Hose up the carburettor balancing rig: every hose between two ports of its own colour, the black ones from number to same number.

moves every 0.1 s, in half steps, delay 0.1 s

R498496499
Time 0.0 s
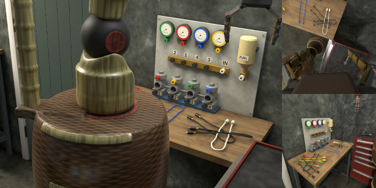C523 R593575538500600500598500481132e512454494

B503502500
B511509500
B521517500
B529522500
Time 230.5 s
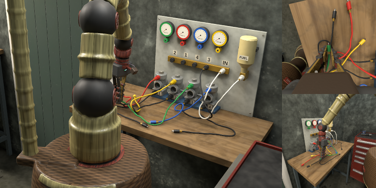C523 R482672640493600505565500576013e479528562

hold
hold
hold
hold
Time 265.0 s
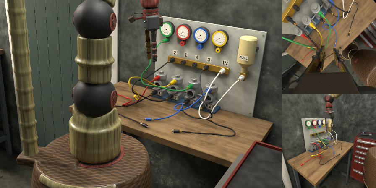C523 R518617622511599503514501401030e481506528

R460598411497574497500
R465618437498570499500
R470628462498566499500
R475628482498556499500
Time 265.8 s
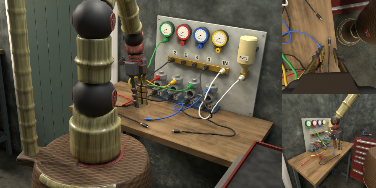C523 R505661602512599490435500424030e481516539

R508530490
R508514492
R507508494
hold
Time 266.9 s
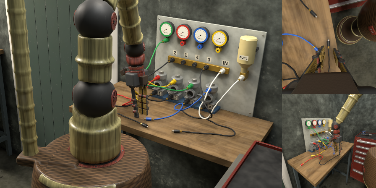C523 R506670600511599490432500427030e483519544

hold
R501496498
hold
hold
R507522494500502500497
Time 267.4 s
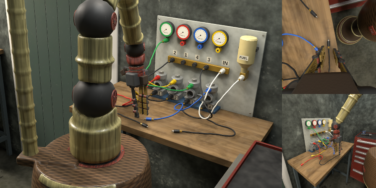C523 R507670600511599490432500427030e483519544

R512546491
R513554488500502500500
R509538494
R505518495
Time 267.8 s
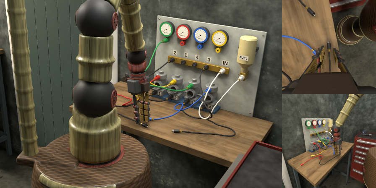C523 R508678599511599490431500428029e485523548

R501504496
hold
R499498498500500500473
hold
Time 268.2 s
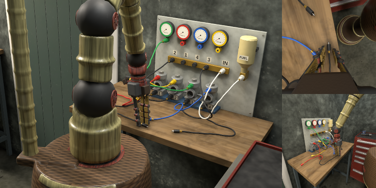C523 R509680599511599490431500428026e486525549

hold
hold
hold
hold
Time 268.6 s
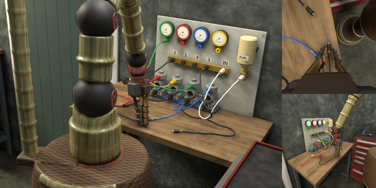C523 R509680599511599490431500428014e486525549

hold
hold
hold
hold
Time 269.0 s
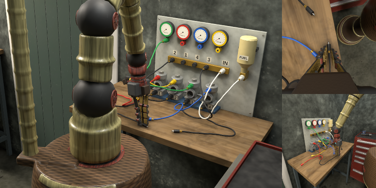C523 R509680599511599490431500428013e486525549

R501474498
R503450497500498500500
R510418491500486500500
R519404479498468501500
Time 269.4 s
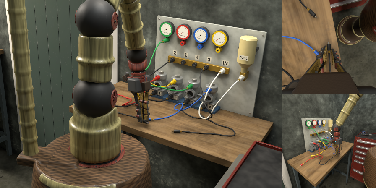C523 R509674599511599490432500427013e485522546

R532386473500448500500
R540382469498436499500
R543380481498426499500
R539384498498420499500
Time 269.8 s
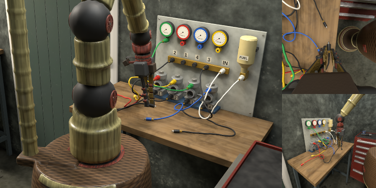C523 R515652594514599495463501407013e482511529

R535392524498418499500
R530400546498418499500
R527410565498418501500
R524418576500418500500
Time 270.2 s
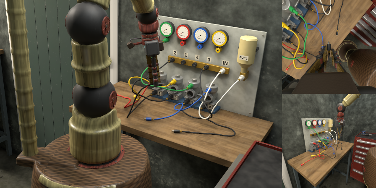C523 R522631599516599503518500402013e479505517

R527432590500420500500
R532446599502424499500
R538472598502434499500
R541494588502444499500
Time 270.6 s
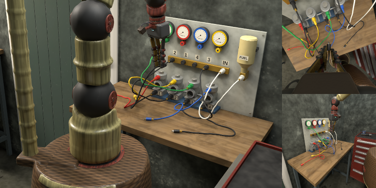C523 R528619618512599510566500425013e482505522

R542516576502458499500
R543526570502468499500
R543536563502482499500
R543538561
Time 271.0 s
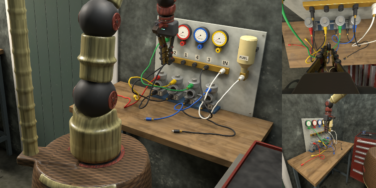C523 R536623634508599513584500446013e489510536

R541538564
R541534564
R538526560
R534516553
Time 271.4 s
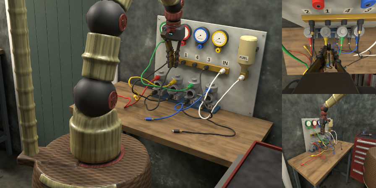C523 R545630647508599513585500448013e497518549

R526504539
R517500527
R510496516
R506496509
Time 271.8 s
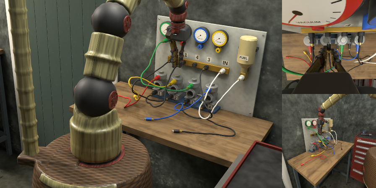C523 R550632655508599513585500447013e501524557

R503496505502500499500
hold
R500496500
hold
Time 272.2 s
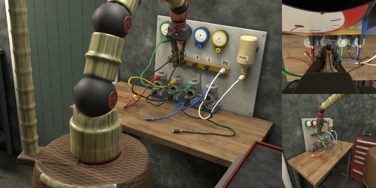C523 R551632657508599514585500447013e502525558

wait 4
R497496497
R495496497
hold
hold
R499496498
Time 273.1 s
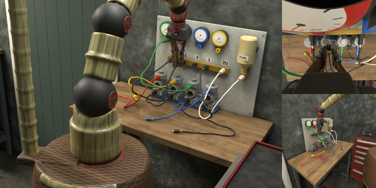C523 R551632657508599514585500447013e502525558

hold
R500496500
R501496504498500501500
R503496510
R505498513
R510498514502500499500
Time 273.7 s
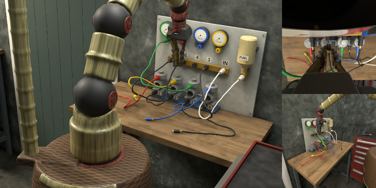C523 R551632658508599513585500447013e502526559

R510494514503500497500
R513492519507500496500
R514492523507500496500
R517490527
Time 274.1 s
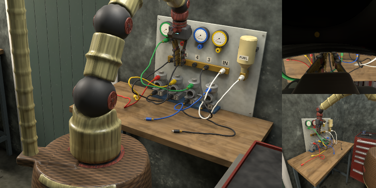C523 R553632660508599514585500447013e503528562

R520490530509500496500
R518490528
hold
hold
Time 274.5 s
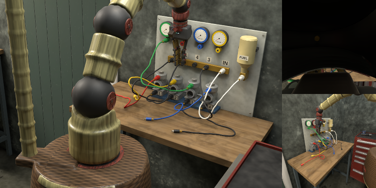C523 R553632661508599513585500447013e505530564

R510492514505498497500
R503494503502498499500
R499496496
R496498493500500500500
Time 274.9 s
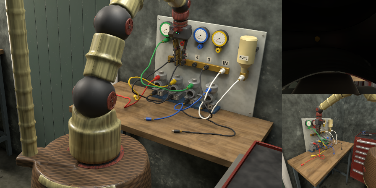C523 R553632661508599513585500447013e505530563

R496498493
R496498493
hold
hold
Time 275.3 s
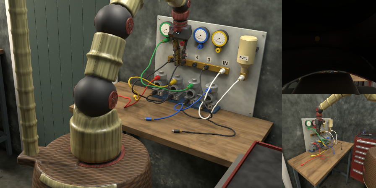C523 R553632661508599513585500447013e504528562

R496498493501500502513
hold
hold
hold
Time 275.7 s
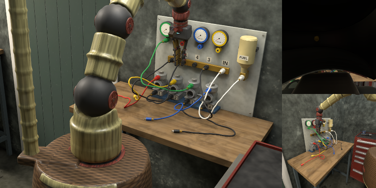C523 R553632661508599513585501447013e504528562

hold
hold
hold
hold
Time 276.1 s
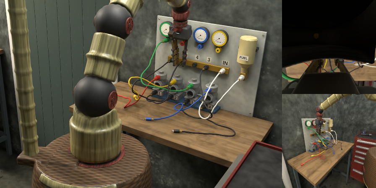C523 R553632660507599513585501447026e504528561

R496484491
R489460474
R487442443499488498500
R492438407500468500500
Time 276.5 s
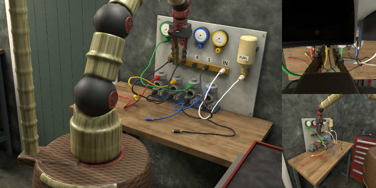C523 R552628657507599513585501448026e503526559

R498454379500446500504
R498474364499428502500
R496498363498418501500
R492516372498414501500
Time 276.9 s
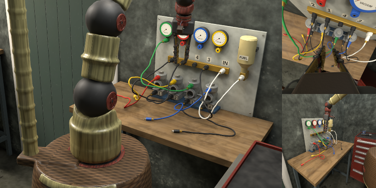C523 R551621637503599515597500477026e499514542

R488526381498414501500
R486530388496414501500
R486534390498412501500
R487538392498412501500
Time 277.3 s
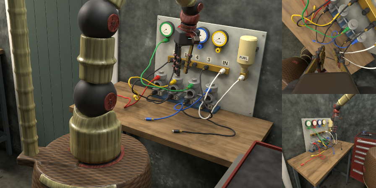C523 R549625613495599514593500536030e496509528

R491548395498414501500
R498562405498414501500
R507580424498418501500
R518590450498428501500
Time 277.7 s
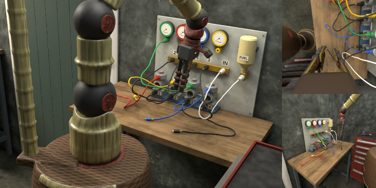C523 R548637590488599508551499586030e496509522

R524594471498438501500
R527598485499444498500
R522594488499454498500
R513580493501468498500
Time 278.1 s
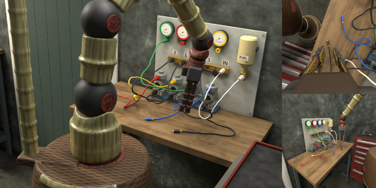C523 R553657585485599501510500599030e506516529

R501558496501482498500
R489538497
R487520499
R489510499
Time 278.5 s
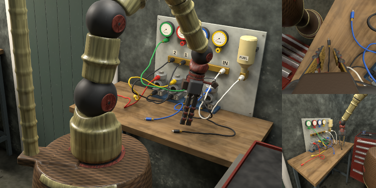C523 R554668584486599500499500600030e513522535

R496504499500500500500
R498500499
hold
hold
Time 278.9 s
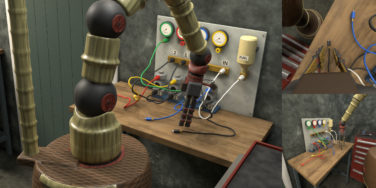C523 R553670584486599500499500600030e513523536

R491514498500500500497
R487532499500498500500
R487542499
R490536501
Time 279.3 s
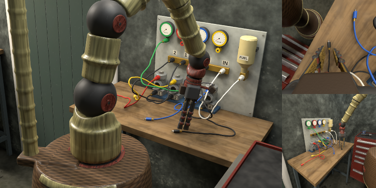C523 R552674584485599499498500600030e514525537

R491526498
R493516498
hold
hold
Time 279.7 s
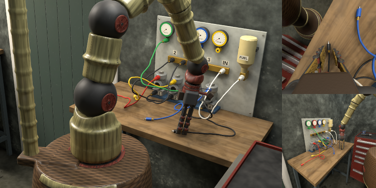C523 R551680584485599499498500600027e516528540

hold
R498496499502500499473
hold
hold
hold
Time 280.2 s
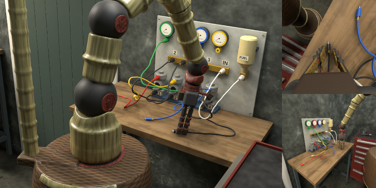C523 R550680584486599500498500600027e516528540

hold
hold
hold
hold
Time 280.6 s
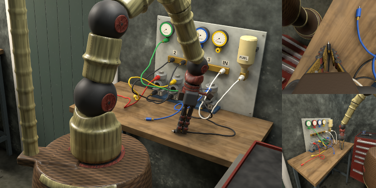C523 R550680584486599500498500600014e516528540

hold
hold
hold
hold
